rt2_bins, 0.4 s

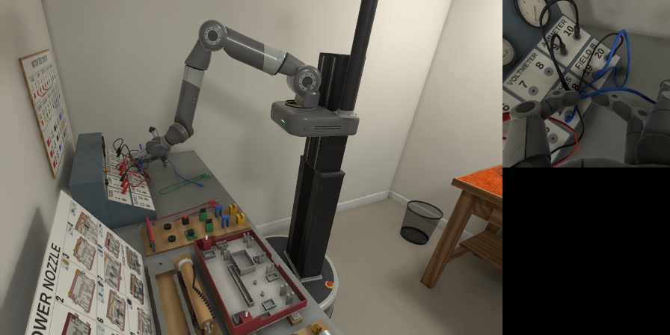R 741 -187 75, 69 -35 -64, -66 -68 -33, 18, tips 0 -22 158, 30 124 157, 0 18 160, -30 129 153. Base. Camera 570 1034 609, -26 -87 -43, -96 26 6

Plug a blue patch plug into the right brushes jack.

0 128 126 131 152 149 142 229 128 129 128 128 128 128 128 128 128 128 127 129 128 128 128
